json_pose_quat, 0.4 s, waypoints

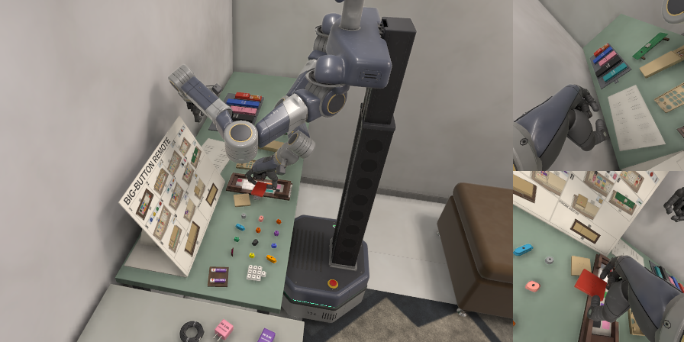R 273 254 51, 2 0 -100, 98 -19 2, 22, tips 17 21 106, 16 73 108, 7 44 67, -10 41 59, -21 40 54. L 530 106 204, 0 0 -100, -6 100 0, 8, tips 17 -31 106, 18 -63 108, 6 -43 74, -10 -41 66, -22 -39 59. Base. Camera 136 1215 915, 12 -76 -63, -98 -19 3
{"right": {"position": [0.273, 0.254, 0.051], "rotation": [0.006, 0.772, 0.636, 0.010], "gripper": 0.022, "thumb": [0.017, 0.021, 0.106], "index": [0.016, 0.073, 0.108], "middle": [0.007, 0.044, 0.067], "ring": [-0.010, 0.041, 0.059], "little": [-0.021, 0.040, 0.054]}, "left": {"position": [0.530, 0.106, 0.204], "rotation": [0.000, -0.029, 1.000, 0.001], "gripper": 0.008, "thumb": [0.017, -0.031, 0.106], "index": [0.018, -0.063, 0.108], "middle": [0.006, -0.043, 0.074], "ring": [-0.010, -0.041, 0.066], "little": [-0.022, -0.039, 0.059]}, "base": [0.000, 0.000, 0.000]}

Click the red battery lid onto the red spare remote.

{"right": {"position": [0.362, 0.132, 0.068], "rotation": [-0.004, 0.612, 0.791, 0.013], "gripper": 0.019, "thumb": [0.016, 0.022, 0.106], "index": [0.017, 0.069, 0.107], "ring": [-0.010, 0.040, 0.060]}, "left": {"position": [0.531, 0.105, 0.204], "index": [0.018, -0.063, 0.107], "middle": [0.006, -0.043, 0.073]}, "base": [0.000, 0.000, 0.001]}
